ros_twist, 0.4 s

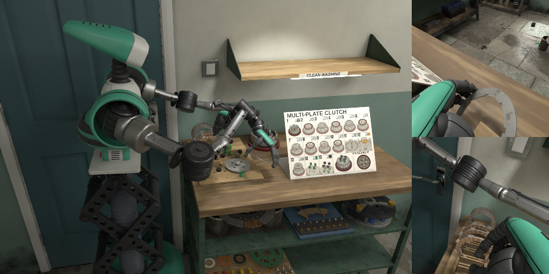R 386 -4 221, -41 20 -89, 11 98 17, 2, tips 15 34 124, 16 59 125, 6 44 74, -10 40 66, -21 39 59. L 576 -62 92, -40 -35 -85, -82 55 16, 96, tips 15 19 119, 22 -112 121, 4 -110 123, -13 -106 122, -28 -104 102. Base. Camera 143 -1204 801, 15 88 -44, 99 -17 0

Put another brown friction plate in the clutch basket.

right_twist: {linear: {x: -0.004, y: 0.016, z: -0.013}, angular: {x: 0.00, y: 0.00, z: 0.04}}
right_gripper: {position: 0.003}
right_thumb: {thumb_x: 0.000, thumb_y: 0.000, thumb_z: 0.000}
right_index: {index_x: 0.000, index_y: 0.000, index_z: 0.000}
right_middle: {middle_x: 0.000, middle_y: 0.000, middle_z: 0.000}
right_ring: {ring_x: 0.000, ring_y: 0.000, ring_z: 0.000}
right_little: {little_x: 0.000, little_y: 0.000, little_z: 0.000}
left_twist: {linear: {x: 0.077, y: 0.125, z: 0.015}, angular: {x: 0.65, y: -0.25, z: 0.95}}
left_gripper: {position: 0.096}
left_thumb: {thumb_x: 0.000, thumb_y: 0.000, thumb_z: 0.000}
left_index: {index_x: 0.000, index_y: 0.000, index_z: 0.000}
left_middle: {middle_x: 0.000, middle_y: 0.000, middle_z: 0.000}
left_ring: {ring_x: 0.000, ring_y: 0.000, ring_z: 0.000}
left_little: {little_x: 0.000, little_y: 0.000, little_z: 0.000}
cmd_vel: {linear: {x: 0.000, y: 0.000}, angular: {z: 0.000}}
